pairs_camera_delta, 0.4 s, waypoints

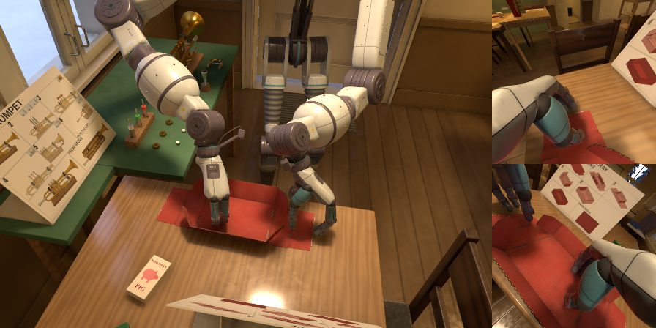R -77 132 1061, -2 73 69, 13 68 -72, 50, tips 21 22 153, 30 93 154, 6 93 154. L 167 172 1003, -25 90 35, -97 -26 0, 50, tips 21 -23 153, 30 -93 154, 6 -93 155. Camera 1591, 1 -72 -69

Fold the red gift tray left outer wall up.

R: position x=-2 y=+9 z=+11 rotation rx=-0.2 ry=-0.1 rz=+0.4 grip=+4 thumb thumb_x=+2 thumb_y=-2 thumb_z=+1 index index_x=+1 index_y=+4 index_z=+1 middle middle_x=+0 middle_y=+0 middle_z=+0 | L: position x=-19 y=+3 z=+8 rotation rx=+0.1 ry=+0.1 rz=+0.0 grip=-1 thumb thumb_x=+0 thumb_y=+0 thumb_z=+1 middle middle_x=+0 middle_y=+1 middle_z=-1
